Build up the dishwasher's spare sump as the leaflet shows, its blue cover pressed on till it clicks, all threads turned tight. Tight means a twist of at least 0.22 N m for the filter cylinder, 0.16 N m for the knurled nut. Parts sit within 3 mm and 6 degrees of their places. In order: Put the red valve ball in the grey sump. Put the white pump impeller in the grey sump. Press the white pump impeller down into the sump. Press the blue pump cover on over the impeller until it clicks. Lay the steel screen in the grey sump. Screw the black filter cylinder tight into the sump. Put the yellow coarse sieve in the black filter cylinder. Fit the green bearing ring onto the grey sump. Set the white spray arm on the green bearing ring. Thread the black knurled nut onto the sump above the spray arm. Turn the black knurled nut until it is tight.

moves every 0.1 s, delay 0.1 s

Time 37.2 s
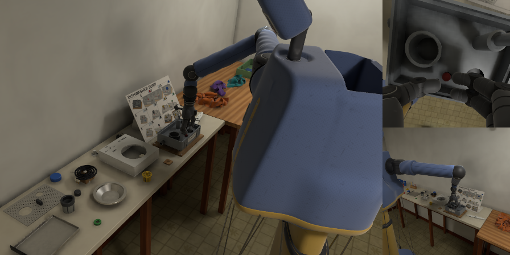C531 R514757664500600500533500594017t500479659i515519660m485519661e607616675

R500474498
R501486499
R500495499
hold
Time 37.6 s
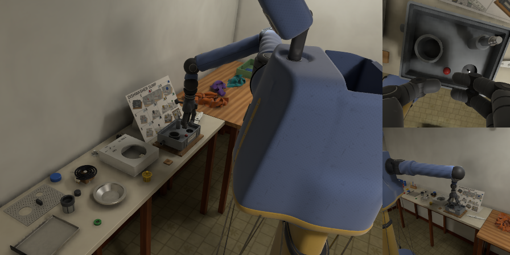C531 R514748664500600500533500594017t500479659i515519660m485519661e612616674

hold
hold
hold
R502498499
R502497499
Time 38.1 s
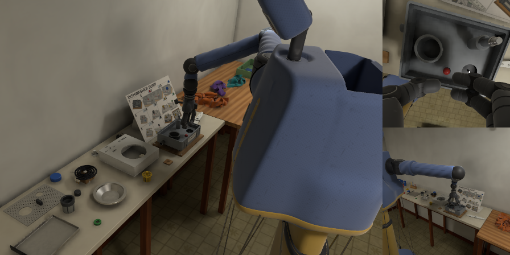C531 R514749664500600500533500594017t500479659i515519660m485519661e611616674

hold
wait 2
Rt500498502i500503502m500503502
Rt500483514i500517513m500518513
Rt500458521i500544520m500544520
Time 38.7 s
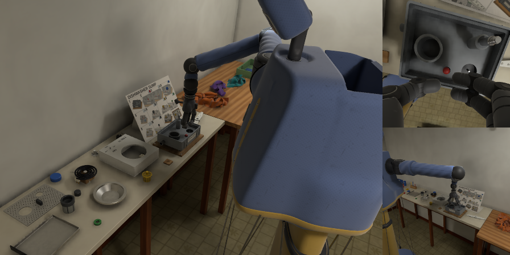C531 R514748664500600500533500594018t500479659i515519661m485519661e612616674

Rt500440516i500559516m500559516
Rt500447505i500553505m500553505
hold
Rt500486497i500514497m500514497
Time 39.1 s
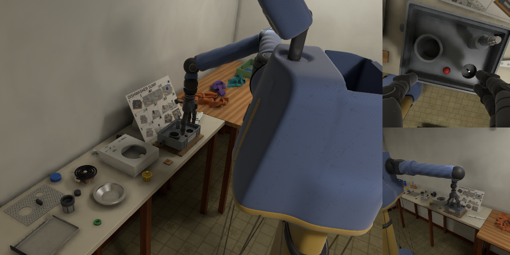C531 R514748664500600500533500594115t500431681i515568682m485568682e612616674

Rt500495498m500505498
hold
R497495497502503501500t500508499i500492499m500493499
R491488495504510502500t500511500i500489500m500489500
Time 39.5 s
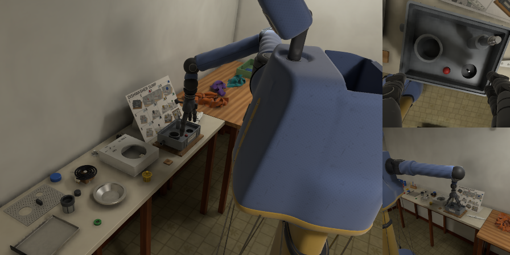C531 R514748664500600500533500594152t500409677i515590678m485590678e612616674

R481483490506517505500t500511500i500489500m500489500
R471484486509522509500t500509500i500489500m500489500
R465488484510525513500t500507499i500489499m500489499
R461492483511527517500t500506499i500490499m500489499
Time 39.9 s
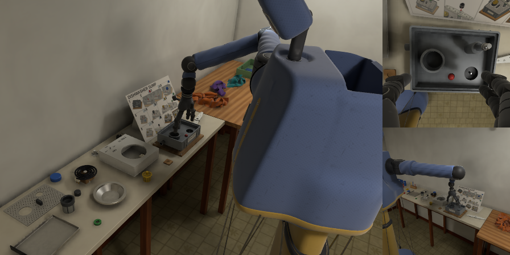C531 R506743661494599510554495584133t500421677i515577679m485577679e608616675

R462495483510526520500t500506500i500489500m500489500
R462497482508525523500t500507500i500488500m500488500
R462499483505525524500t500508500i500487500m500487500
R461499483502524525500t500508500i500488500m500488500
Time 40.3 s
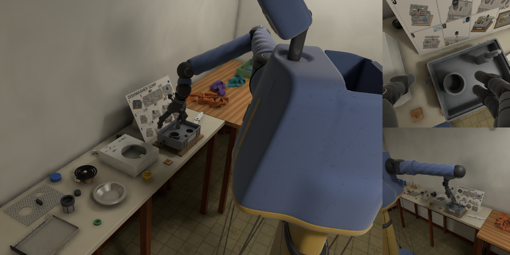C531 R488741655475592530583504556111t500429677i515563678m485563678e597616677

R458499482497524524500t500509500i500488500m500488500
R456499482491525521500t500509500i500488500m500488500e463502500
R454499482486525519500t500509500i500488500m500488500e461499498
R452498482484524518500t500509500i500488500m500488500
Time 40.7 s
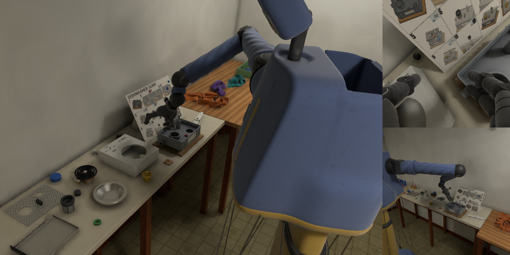C531 R469741648460582540591535521086t500440677i515548678m485548678e581617677

R452498481483524517500t500509500i500488500m500488500
R453498481482525517500t500511500i500488500m500488500
R454498482482524516500t500512500i500488500m500488500
R453498482482524516500t500512500i500489500m500489500
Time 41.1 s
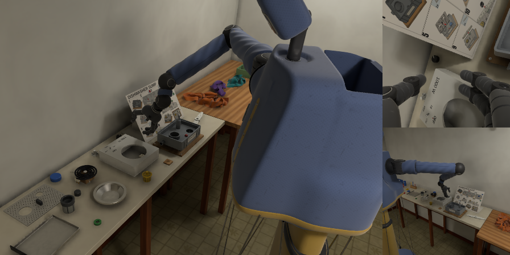C531 R448741641453580536579557477061t500451677i515534678m485534678e563618676

R453498482481524514500t500512500i500495500m500495500e462502492
R453498482479524511500t500512500i500496500m500496500
R453497482478525507500t500513500
R455498483477525501500t500504499i500496499m500496499
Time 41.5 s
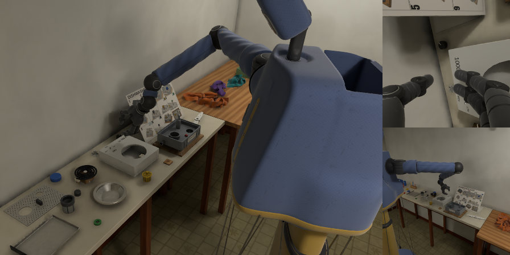C531 R426741634449580532550557435037t500465677i515525678m485525678e545619672

R455500484477525496500t500513495i500488496m500488496
R456501485478525493500t500504499i500498500m500498500e446500476
R458505485480526490500t500513497i500493498m500493498
R459510486483527488500t500497502i500506502m500506502
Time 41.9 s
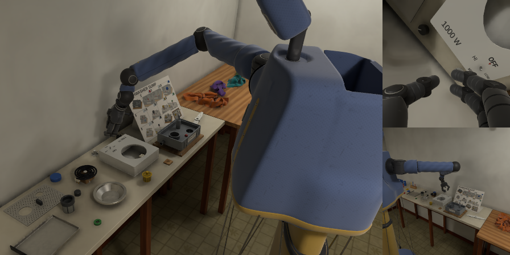C531 R409742629460589521524533409020t500476674i515518676m485518676e524620664

R466519487485527488500t500497502
R476529490488527489500
R487532495492523491500i500503501m500503501
R494528497496517495500
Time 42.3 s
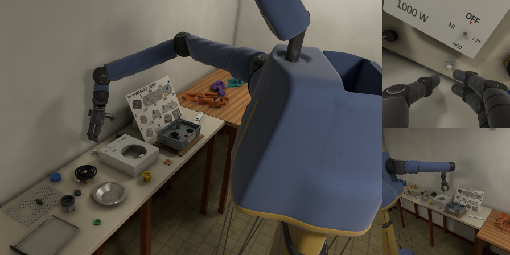C531 R392750624482598509488507401022t500477676i515521678m485521677e501626650

R498518499498510498500
R501507499
hold
hold
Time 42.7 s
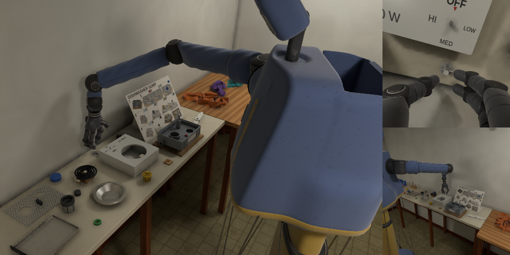C531 R390761623491599505467502406025t500476676i515523678m485523678e495632644

hold
hold
hold
R500498500
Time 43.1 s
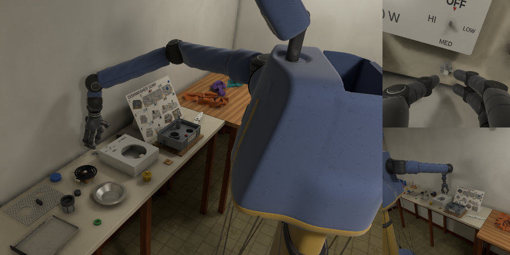C531 R390761622491599505467502406025t500476676i515523678m485523678e494632644

hold
hold
hold
R501505500
R501512502
